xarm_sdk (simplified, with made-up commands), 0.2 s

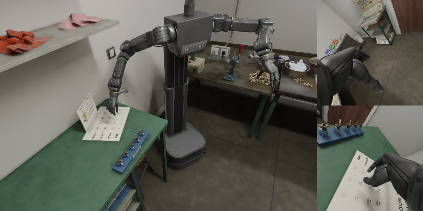R 109 -597 110, 0 0 -100, 73 -69 0, 8, tips 13 25 104, 13 54 106, 5 37 62, -9 34 56, -18 33 50. L 523 221 316, 0 0 -100, -100 0 0, 81, tips 13 10 103, 18 -89 104, 3 -90 105, -11 -90 102, -24 -88 86. Base. Camera 1047 -675 880, -71 30 -64, 44 90 -6
right.set_servo_cartesian([108.8, -596.7, 109.7, -179.8, 0.0, 46.5])
right.set_gripper_position(88)
right.move_thumb(12.5, 24.5, 104.3)
right.move_index(13.1, 54.2, 105.6)
right.move_middle(4.7, 36.6, 62.4)
right.move_ring(-8.7, 33.8, 55.6)
right.move_little(-17.6, 32.8, 49.7)
left.set_servo_cartesian([523.2, 220.7, 315.8, 179.9, 0.0, -90.0])
left.set_gripper_position(850)
left.move_thumb(12.6, 10.3, 103.3)
left.move_index(17.7, -89.0, 104.3)
left.move_middle(3.3, -89.5, 105.3)
left.move_ring(-10.5, -90.1, 102.1)
left.move_little(-23.7, -87.9, 85.7)
base.move(0.0, 0.0, 0.0)

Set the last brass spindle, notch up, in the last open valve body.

right.set_servo_cartesian([56.5, -596.6, 111.6, -179.7, -0.2, 47.3])
right.set_gripper_position(92)
right.move_thumb(12.6, 24.1, 104.7)
right.move_index(12.9, 54.5, 105.6)
right.move_middle(4.6, 36.6, 62.5)
right.move_ring(-8.8, 33.8, 55.4)
right.move_little(-17.7, 33.5, 49.9)
left.set_servo_cartesian([523.0, 220.8, 316.0, 179.9, -0.1, -90.0])
base.move(0.1, 0.1, 0.0)
